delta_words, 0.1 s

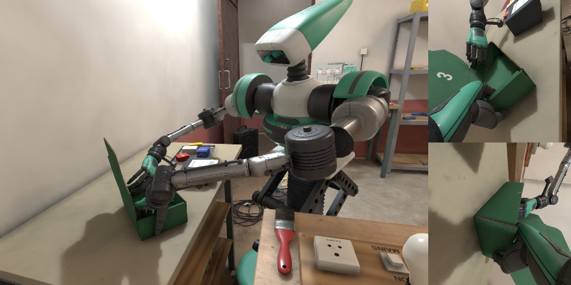R -315 410 747, -72 54 -44, 53 1 -85, 6, tips 17 37 123, 20 59 125, 5 57 125, -13 55 121, -28 55 109. L -194 439 565, -12 99 -6, 50 1 -86, 5, tips 14 -36 124, 20 -57 125, 5 -56 125, -13 -56 122, -27 -56 109. Base. Camera 456, -2 31 95, 100 6 0

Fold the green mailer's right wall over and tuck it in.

R left 2 down 1 tipaway 0 close 6t503535479i500480491m500486493r501496499l500500500 L right 1 down 7 near 2 tipnear 1 close 5t501487496i500505499m499502499r500503499l499500500 B500500500
